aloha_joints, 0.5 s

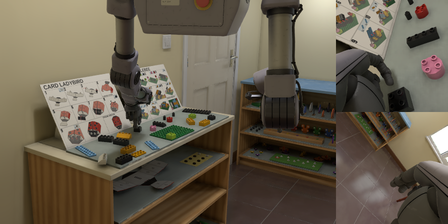R joints -19 6 125 158 68 -166, 376 -259 971, 3 -32 -95, 96 -24 11, 96, tips 15 -12 123, 26 105 124, 5 106 125, -16 106 122, -40 102 103. L joints 19 13 50 2 -34 17, 551 428 831, 0 0 -100, -95 -32 0, 25, tips 15 -19 109, 23 -73 109, 5 -43 74, -11 -40 66, -27 -38 60. Torso joints 635. Base. Camera -1030 -301 1361, 91 33 -25, 34 -94 1
[0.329, 0.222, 0.876, 0.042, -0.593, 0.292, 0.26, 0.015, -0.019, 0.109, 0.023, -0.073, 0.109, 0.005, -0.043, 0.074, -0.011, -0.040, 0.066, -0.027, -0.038, 0.060, -0.332, 0.099, 2.177, 2.755, 1.191, -2.898, 1.00, 0.015, -0.012, 0.123, 0.026, 0.105, 0.124, 0.005, 0.106, 0.125, -0.016, 0.106, 0.122, -0.040, 0.102, 0.103, 0.635, 0.000, 0.000, 0.000]

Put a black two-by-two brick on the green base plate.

[0.370, 0.211, 0.751, 0.030, -0.507, 0.288, 0.16, 0.015, -0.025, 0.109, 0.022, -0.066, 0.110, 0.005, -0.043, 0.074, -0.011, -0.040, 0.066, -0.027, -0.038, 0.060, -0.333, 0.099, 2.177, 2.755, 1.191, -2.897, 1.00, 0.015, -0.012, 0.123, 0.026, 0.105, 0.124, 0.005, 0.106, 0.125, -0.016, 0.106, 0.122, -0.040, 0.102, 0.103, 0.635, 0.000, 0.000, 0.000]
